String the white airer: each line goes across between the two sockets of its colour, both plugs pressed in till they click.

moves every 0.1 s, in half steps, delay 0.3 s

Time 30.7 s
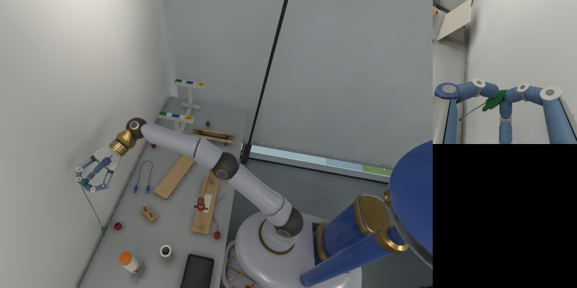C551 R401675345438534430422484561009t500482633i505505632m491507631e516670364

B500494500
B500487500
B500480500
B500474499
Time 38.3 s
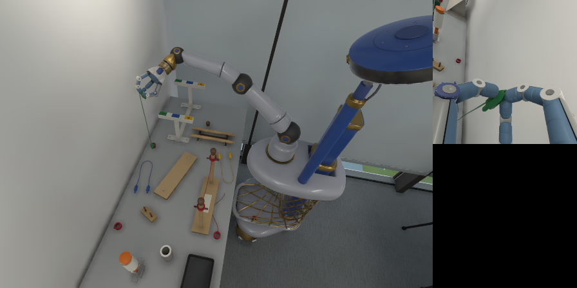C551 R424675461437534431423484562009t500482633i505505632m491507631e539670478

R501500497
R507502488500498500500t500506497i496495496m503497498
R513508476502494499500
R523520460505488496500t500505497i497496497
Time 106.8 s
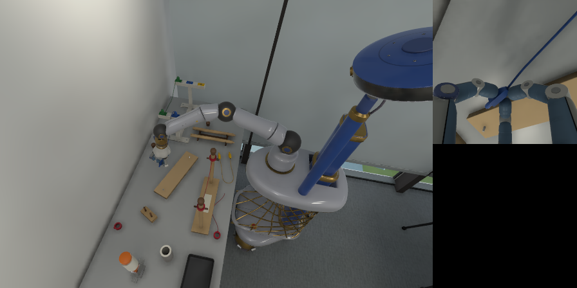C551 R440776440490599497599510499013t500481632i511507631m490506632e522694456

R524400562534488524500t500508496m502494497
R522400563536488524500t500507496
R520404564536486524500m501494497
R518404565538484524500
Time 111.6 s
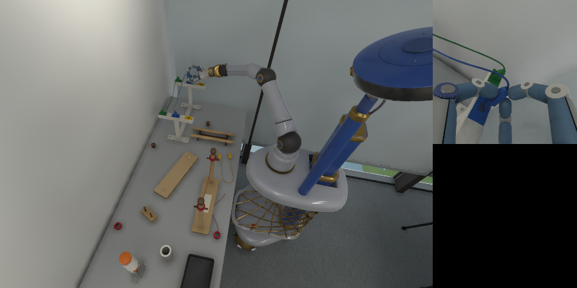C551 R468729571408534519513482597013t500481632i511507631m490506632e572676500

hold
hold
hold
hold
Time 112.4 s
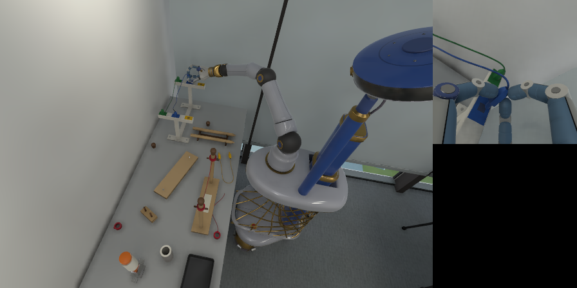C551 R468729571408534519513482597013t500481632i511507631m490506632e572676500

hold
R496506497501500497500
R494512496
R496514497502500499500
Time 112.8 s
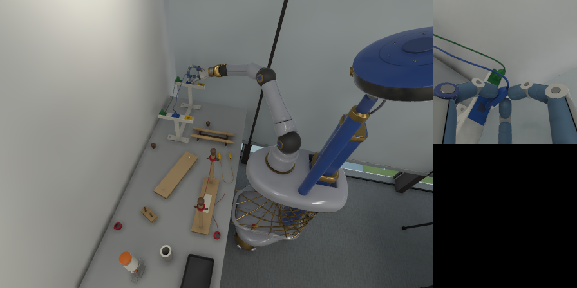C551 R468729571408534519513482597013t500481632i511507631m490506632e572676500

R500512500
R502510499
R500508500
R502506499
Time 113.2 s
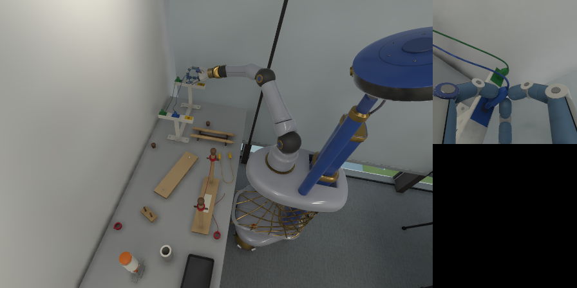C551 R468732571408535519513481597013t500481632i511507631m490506632e571677500

R504502500
R509500500
R513500498
R513500498
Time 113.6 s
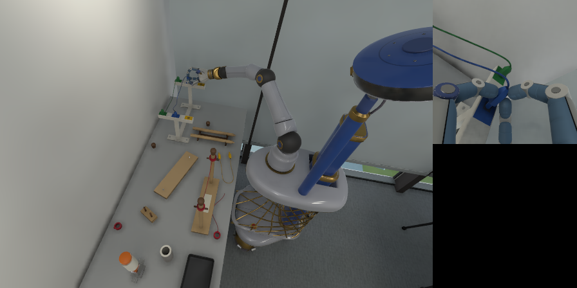C551 R468733570408534519513481597014t500481632i512507632m490507632e572678501

R509500500499498498500
R504500500498498492500t500509495m502493496
R503500501497500486500t500508495
Rt500507496i499497499m502494497
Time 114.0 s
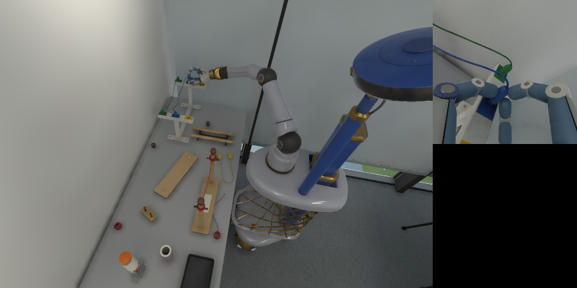C551 R470733570408535519513481597014t500481632i512506631m489507633e573677501

R501500502500500496500t500506496i500498500m501495497
R501500502
Ri499497500m502495497
Rt500508495i499497499m503494496
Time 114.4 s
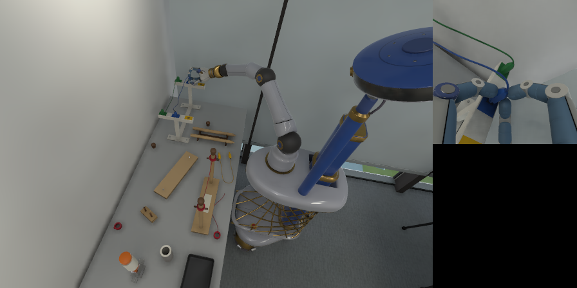C551 R470733570411541518511482598014t500480633i511506631m489507632e571675499

Ri498496499
hold
Ri499497499m503493496
hold
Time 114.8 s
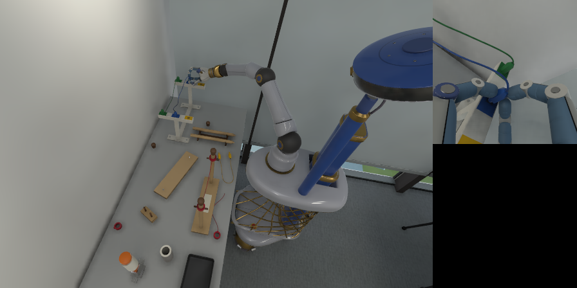C551 R470733570411541518511481598014t500480633i511506631m489506632e571675499

Rt500511493i498496498m504492495
R501502502496500500500t500516488i491492492m511488488
R501504502492500502500t500520484i485488486m517485481
R501508502494500501500t500520484
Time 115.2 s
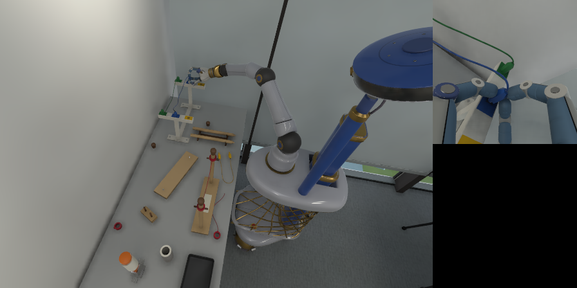C551 R470733570411541518511481598013t500480633i511506631m489506632e571675499

R501510502496500500500i487489489m513484485
R501514502t500519486i488489490m510484487
R500518504
R500522504
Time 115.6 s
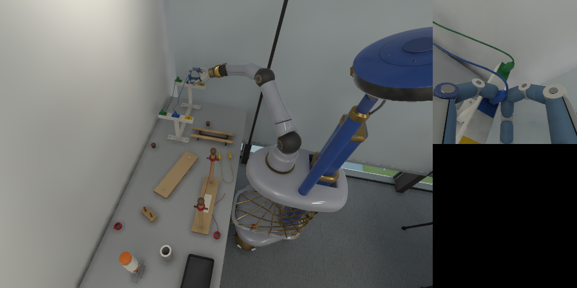C551 R470734570410541516511486598008t500481631i508505629m495507629e570676499

R501520502t500519485m508483486
R502522504
R502524504499500498500t500517489i483491485m514488484
hold
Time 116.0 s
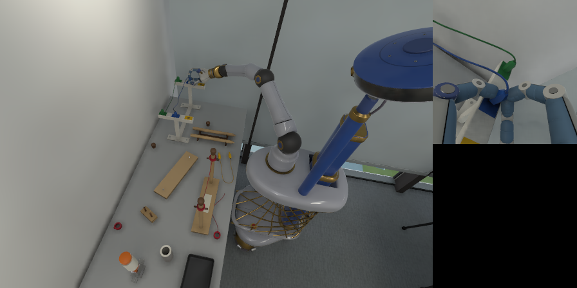C551 R470735570410541516511487598008t500482632i509505629m496507630e570678500

R502524504
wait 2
R502518504
R502512504
R504510503
R504506503
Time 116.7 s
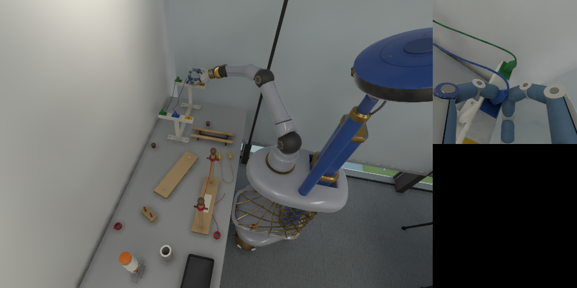C551 R470735570410541516511487599009t500482631i509506629m497508629e570678500

hold
hold
hold
R502504504496500502500
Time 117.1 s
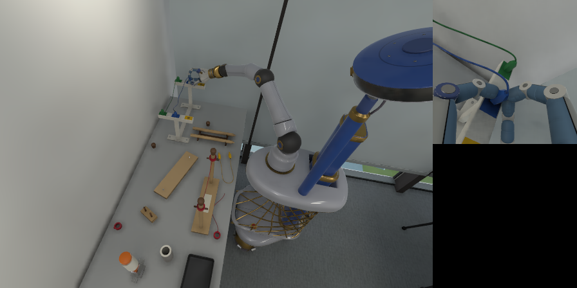C551 R470735570410542516511487599009t500482632i509506629m496508629e570677500

R499502503492500502500
R497502504492500502500
R496502502494500501500
R496508502
R496512502
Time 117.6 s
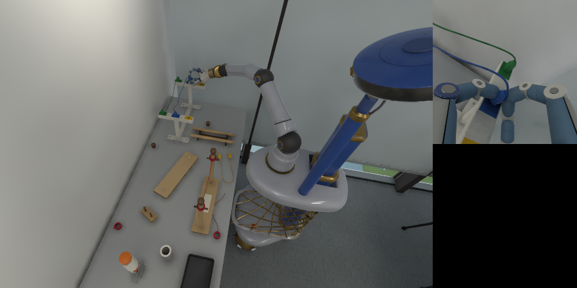C551 R470735570410541514512491599008t500482631i509506629m496508629e570678500

R496516502
R496520502
R496520502
R497520504
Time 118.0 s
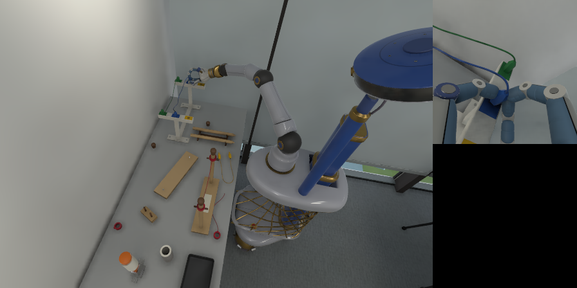C551 R469735570410541513512493599008t500482631i509506629m496508629e569679500

R497520504
hold
R496520502
hold
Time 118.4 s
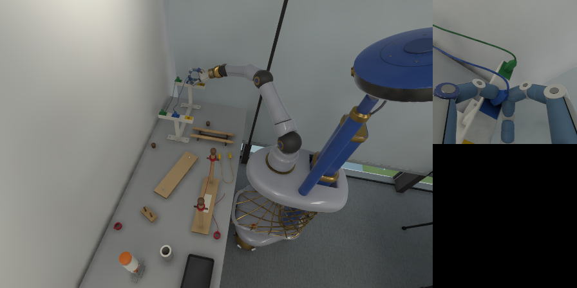C551 R469736570410541513511493599009t500482631i509506629m497508629e569680501

R498512501
R498506501
R498504501
R498502501
hold
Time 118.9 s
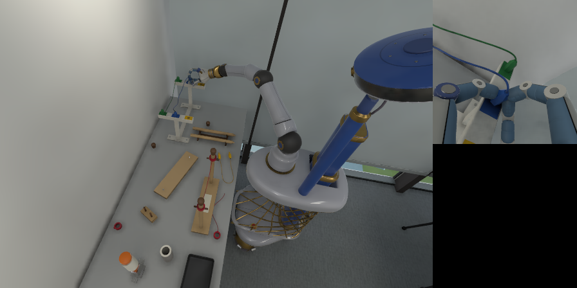C551 R469736570410541513512493599009t500482631i509506629m497508629e569680501

hold
R498504501
R496508500
R496514500
R496518502
R496520502
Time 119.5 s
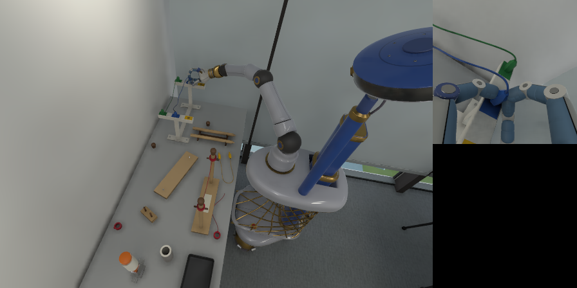C551 R469736570410541513511493599008t500482631i509506629m496508629e569679500

R496522502
hold
hold
R496514502
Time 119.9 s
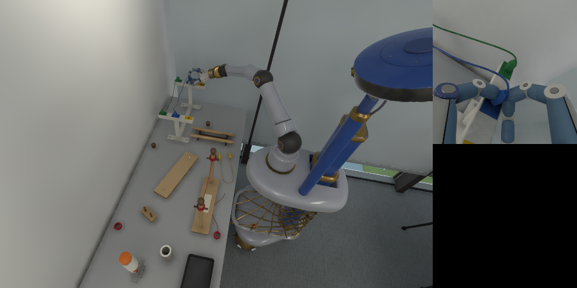C551 R469736570410541513512493599009t500482631i509506629m497508629e569680501

hold
R496506502
R498498501
R498496501
R498494501503500501500
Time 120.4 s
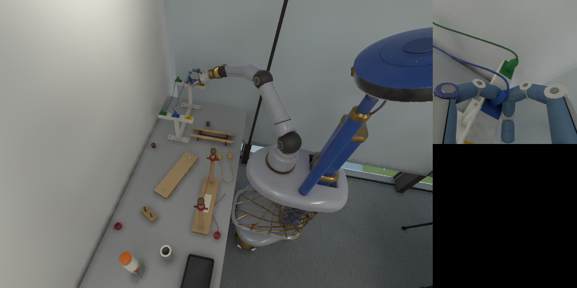C551 R469737570410541513511493599009t500482631i509506629m497508629e569680501

hold
hold
Rt500513492i488492489m511490488
Rt500505498i495497497m504496497
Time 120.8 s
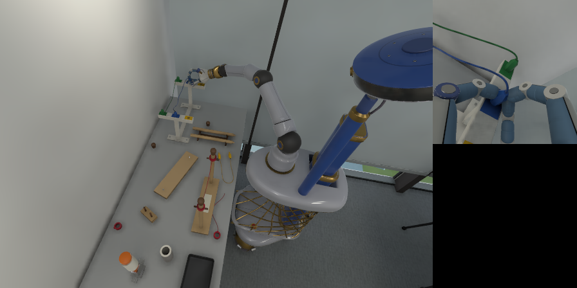C551 R469737570410542513511493599008t500482631i509506629m496508629e569680500

Rt500499500i500500501m500500501
Rt500499500i501500500m499501500
Rt500499499i502501500m498501500
Rt500499499i502501499m498501499
Rt500495499i507504500m493503500
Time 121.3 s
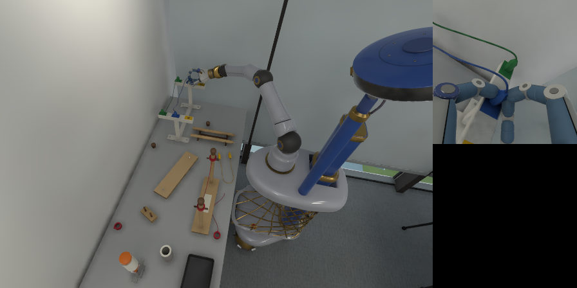C551 R469736570410542514511492599010t500481632i509506629m496508630e569679500

Rt500489501i512507502m484506502
Rt500488502i514507503m482506502
Rt500494502m486504502
Rt500499500i506503502
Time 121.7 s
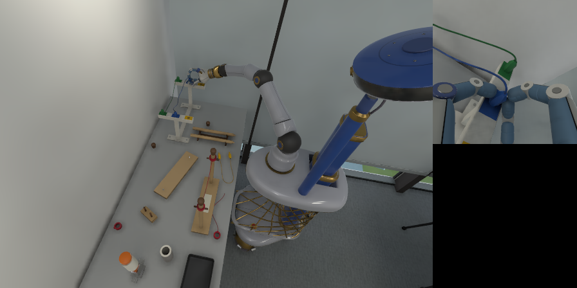C551 R469736571410541514511492599016t500478631i511507629m493509630e569679500

Rt500502500m495501501
hold
R502498499t500501500i501501500m499500500
R503498501
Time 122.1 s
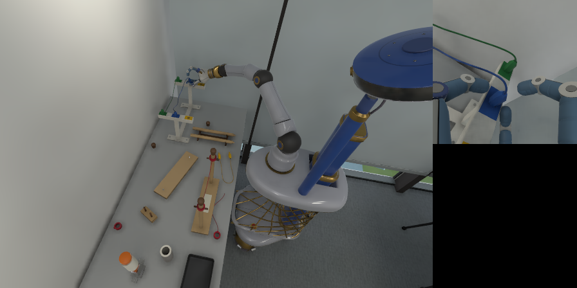C551 R469736571410541514511492599043t500468633i525514632m476515632e569679500

R504496500i501500500
R509492500
R514486497
R520482495
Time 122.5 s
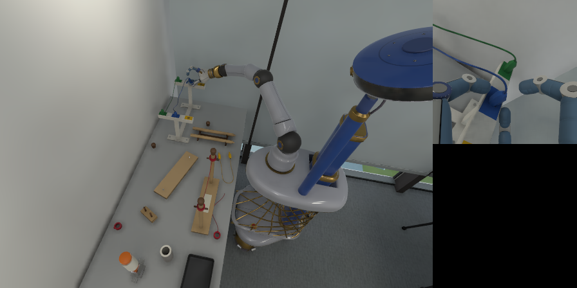C551 R469736571410541514511492599045t500469633i526515633m473515632e569679500

R531474491503498496500
R545470483509494491500
R550468465519486480500
R549472449527478469500
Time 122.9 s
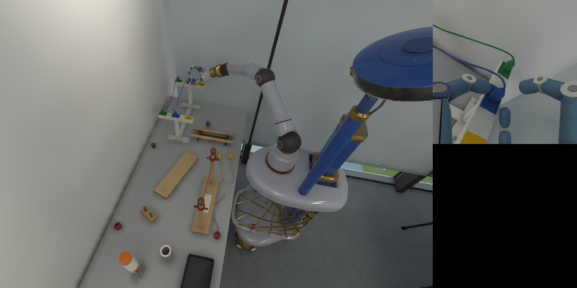C551 R472733570410541514512492599045t500469633i526515633m473515632e571676499

R545484438533474462500
R542494431533472459500
R540506423533472457500
R541520411530470456500
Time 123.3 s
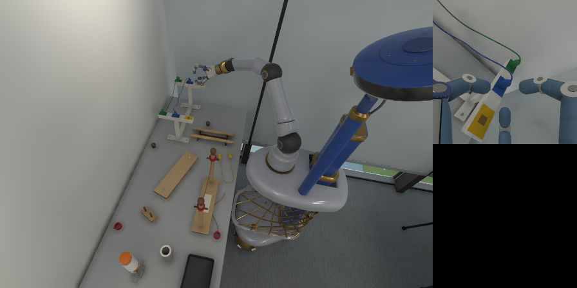C551 R482727563415552512500478598045t500469633i526515633m473515632e576664492

R544532403524466457500
R547542401518464460500
R547548401512466465500
R547552401511466468500
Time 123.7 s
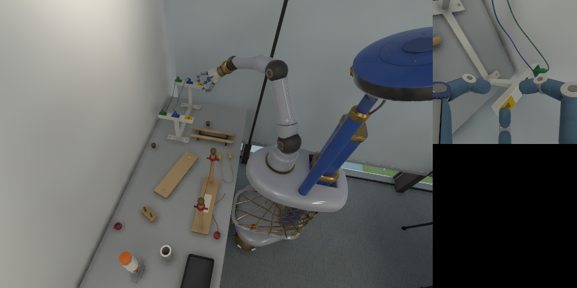C551 R492729546432572511471460587045t500470633i526515633m473515632e576650477

R545556400509464469500
R543556401509462469500
R545556405509462469500
R546556402507460470500
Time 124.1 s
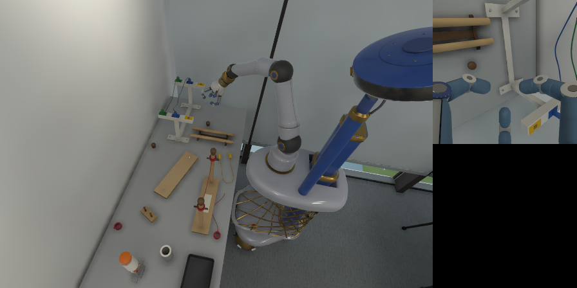C551 R503739524450587505441462571045t500470633i526515633m473515632e577644465

R546554402508460471500
R547554401509458473500
R548554403506456475500
R548552403505456478500
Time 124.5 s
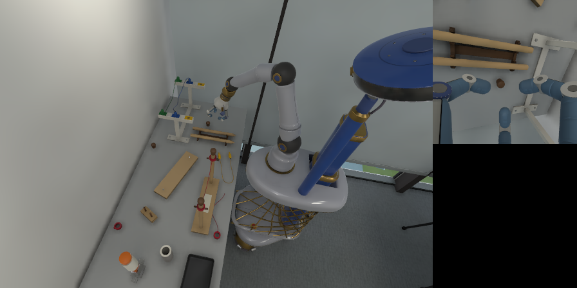C551 R513752502470595500416473547045t500470633i526515633m473515632e576641457

R548554403506456479500
R547554406505458482500
R544560416502462486500
R537564431499468489500
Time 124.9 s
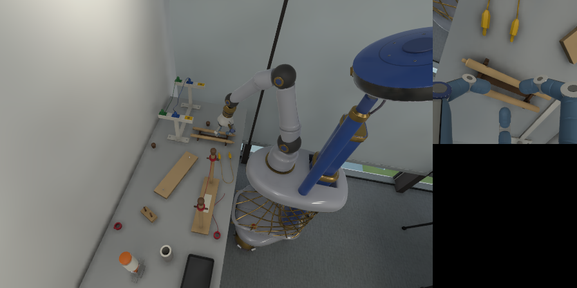C551 R524764481488599499402488516045t500470633i526515633m473515632e575639451

R522554458499480494500
R510540480501492497500
R503522492499498498500
R502508499
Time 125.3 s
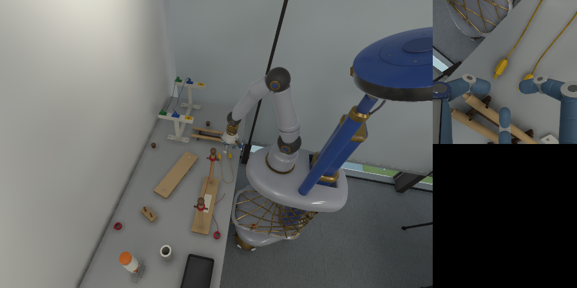C551 R533777462498600500401498487045t500470633i526515633m473515632e568641448

R501500502
hold
hold
hold
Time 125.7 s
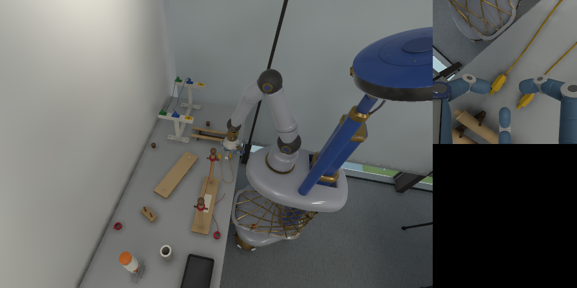C551 R535783459500600500402500483045t500470633i526515633m473515632e562644449

R503518501
R505534502501500502500
R503536501
R502532499
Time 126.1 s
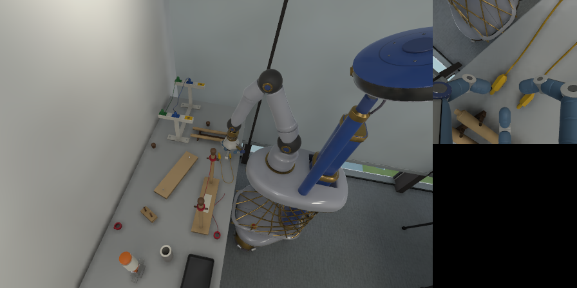C551 R535783460500600500401500483045t500470633i526515633m473515632e562644449

R500524500
R500514500
R500508500
R500504500
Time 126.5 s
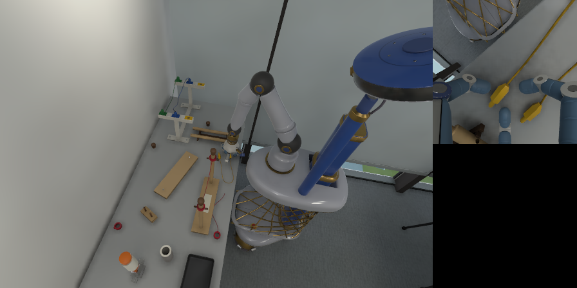C551 R536791460500600500401500483045t500470633i526515633m473515632e555649452

hold
hold
R500500500i497498499m503498499
R500502500t500504499i492496497m507496497
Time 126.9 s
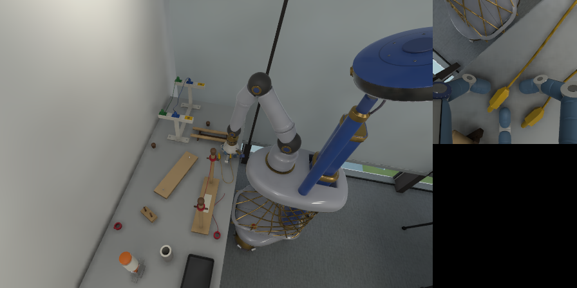C551 R535793460499600500401500483045t500470633i526515633m473515632e553651453

Rt500508496i488493493m512493494
Rt500510496i487493494m513493494
Rt500509497i490494496m510494496
Rt500506499i493496499m507496499
Rt500495504i506504506m494503506
Rt500498502i503501503m497501504
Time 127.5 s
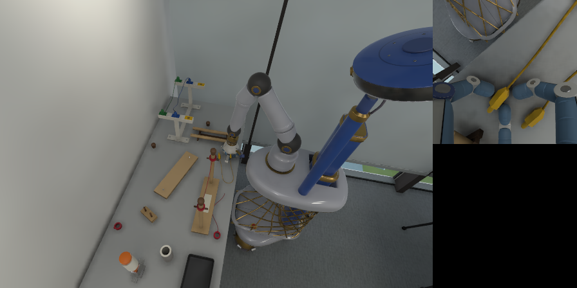C551 R535793460500600500401500483024t500477630i516509627m484509627e553651453

Rt500502500i498498500m502498500
Rt500507497i492495496m508495496
Rt500507497i492495496m509495496
Rt500507497i493495497m507495497
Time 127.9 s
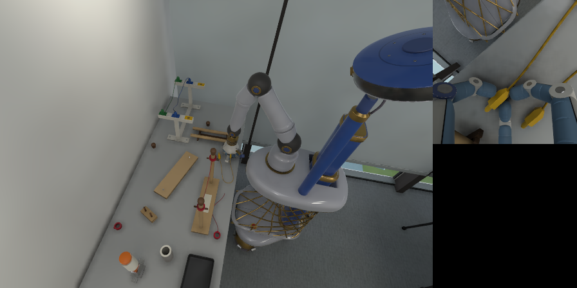C551 R535793460499600500401500483022t500477632i515509630m485509630e553651453

Rt500508497i493495497
Rt500509497i493494496m506494497
R500498500m505494496
R500488500500502500500t500507497i495494496
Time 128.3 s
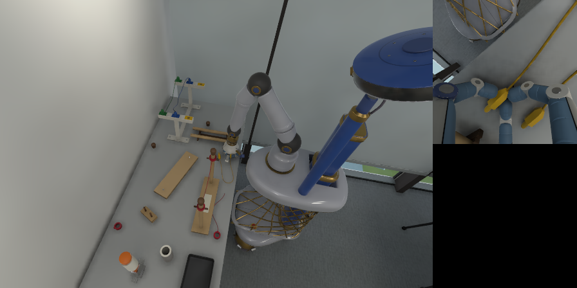C551 R535793460499600500401500483013t500480631i510507629m491507629e553651453

R498470501499502498500m503494496
R497446504496502497500t500506497i496494496
R495428504493504495500m502495497
R490412507489506492500i497495496
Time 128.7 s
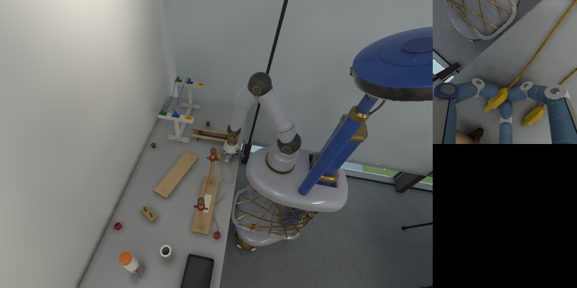C551 R535792460499600500401499483012t500481632i509507630m491507630e554650452

R485402510486508489500t500505497
R484396512480510487500
R482396513479512488500m501495498
R481396511477512489500t500506497i498495497
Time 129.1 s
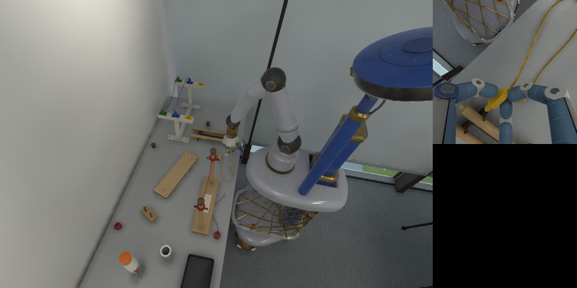C551 R534777461503600495401502486012t500481632i509507630m491507630e568642450

R483398511475512490500
R484396512476512492500
R483396511476512496500
R485396510475512499500
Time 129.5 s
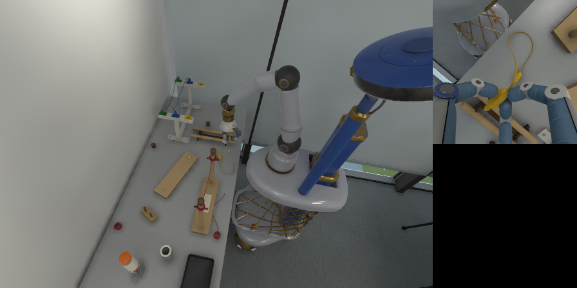C551 R531754463510598480401509494012t500481632i509507630m490507630e578638447

R487396511476512501500
R488396512475514503500
R490396512474516506500
R492398515475516508500
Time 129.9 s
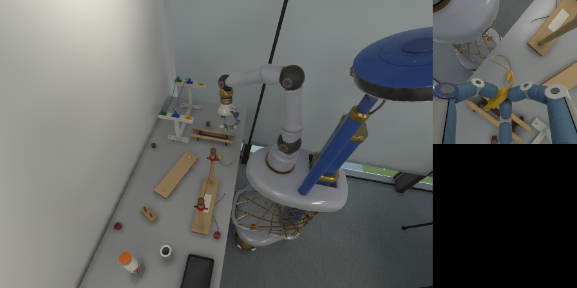C551 R527730464510592462401511501012t500481632i509507630m490507630e581637447

R494398519476518510500i499494497m500495498
R497398526478520513500
R501402538479524517500
R507412550483528520500
